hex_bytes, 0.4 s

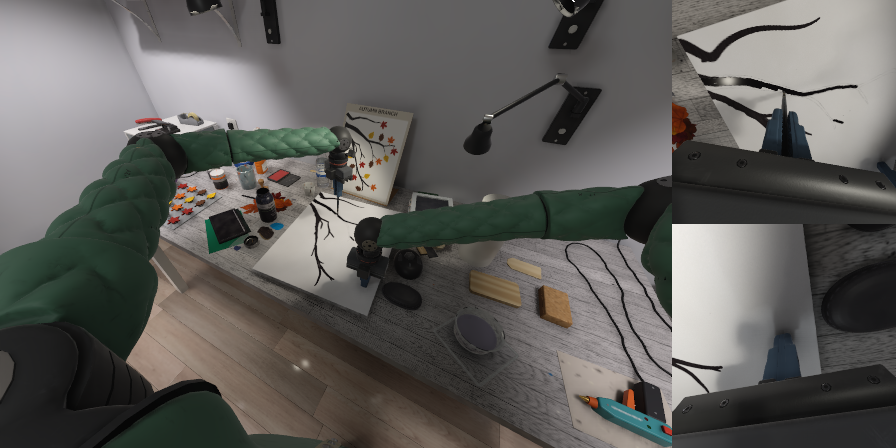R 89 619 430, 0 100 0, 91 0 -41, 0. L 7 513 771, 0 100 -1, 62 0 -78, 7. Base. Head 21 41. Camera 1408, 0 66 75, 100 0 0

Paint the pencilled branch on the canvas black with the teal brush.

800800800800800800FEE7F76F38027FE7F66FEFFF800800800800800
